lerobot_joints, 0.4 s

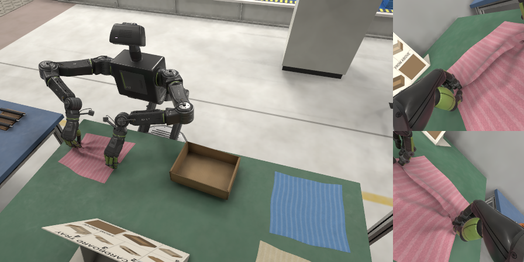R joints 110 36 -110 106 67 -61 70, 537 -109 15, 2 0 -100, 99 14 2, 0, tips 15 41 123, 22 50 126, 3 47 125, -13 47 122, -27 49 109. L joints 94 40 -90 103 63 -71 58, 551 130 14, 1 0 -100, -99 16 -1, 8, tips 18 -49 116, 21 -66 124, 4 -78 124, -12 -85 122, -27 -86 110. Torso joints 238. Base. Camera 1098 788 1014, -63 -25 -73, -35 94 -2
{"right_j1.pos": 110.0, "right_j2.pos": 36.5, "right_j3.pos": -109.8, "right_j4.pos": 105.9, "right_j5.pos": 66.9, "right_j6.pos": -61.0, "right_j7.pos": 70.1, "right_grip.pos": 0, "right_thumb_x.pos": 14.7, "right_thumb_y.pos": 41.1, "right_thumb_z.pos": 122.9, "right_index_x.pos": 21.9, "right_index_y.pos": 50.1, "right_index_z.pos": 125.6, "right_middle_x.pos": 3.1, "right_middle_y.pos": 47.1, "right_middle_z.pos": 124.8, "right_ring_x.pos": -12.7, "right_ring_y.pos": 47.3, "right_ring_z.pos": 121.9, "right_little_x.pos": -27.0, "right_little_y.pos": 49.4, "right_little_z.pos": 109.2, "left_j1.pos": 94.3, "left_j2.pos": 40.5, "left_j3.pos": -89.7, "left_j4.pos": 102.6, "left_j5.pos": 62.5, "left_j6.pos": -70.5, "left_j7.pos": 58.0, "left_grip.pos": 8, "left_thumb_x.pos": 17.7, "left_thumb_y.pos": -48.8, "left_thumb_z.pos": 116.4, "left_index_x.pos": 20.6, "left_index_y.pos": -65.9, "left_index_z.pos": 123.7, "left_middle_x.pos": 4.2, "left_middle_y.pos": -77.6, "left_middle_z.pos": 124.2, "left_ring_x.pos": -12.4, "left_ring_y.pos": -85.3, "left_ring_z.pos": 122.1, "left_little_x.pos": -27.1, "left_little_y.pos": -86.1, "left_little_z.pos": 109.6, "t1.pos": 238.4, "forward.pos": 0.0, "left.pos": 0.0, "turn_left.pos": 0.0}

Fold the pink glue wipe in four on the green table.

{"right_j1.pos": 109.5, "right_j2.pos": 36.4, "right_j3.pos": -110.1, "right_j4.pos": 105.8, "right_j5.pos": 66.6, "right_j6.pos": -60.8, "right_j7.pos": 70.2, "right_grip.pos": 0, "right_thumb_x.pos": 21.0, "right_thumb_y.pos": 78.5, "right_thumb_z.pos": 100.8, "right_index_x.pos": 17.8, "right_index_y.pos": 24.3, "right_index_z.pos": 111.7, "right_middle_x.pos": 4.9, "right_middle_y.pos": 36.0, "right_middle_z.pos": 118.3, "right_ring_x.pos": -12.7, "right_ring_y.pos": 47.3, "right_ring_z.pos": 121.9, "right_little_x.pos": -27.1, "right_little_y.pos": 49.5, "right_little_z.pos": 109.2, "left_j1.pos": 94.3, "left_j2.pos": 40.5, "left_j3.pos": -89.8, "left_j4.pos": 102.6, "left_j5.pos": 62.5, "left_j6.pos": -70.4, "left_j7.pos": 58.0, "left_grip.pos": 28, "left_thumb_x.pos": 14.8, "left_thumb_y.pos": -26.8, "left_thumb_z.pos": 124.3, "left_index_x.pos": 20.8, "left_index_y.pos": -70.3, "left_index_z.pos": 125.7, "left_middle_x.pos": 4.2, "left_middle_y.pos": -66.3, "left_middle_z.pos": 125.7, "left_ring_x.pos": -12.4, "left_ring_y.pos": -66.5, "left_ring_z.pos": 121.2, "left_little_x.pos": -27.5, "left_little_y.pos": -71.2, "left_little_z.pos": 108.7, "t1.pos": 238.2, "forward.pos": 0.1, "left.pos": 0.0, "turn_left.pos": 0.0}
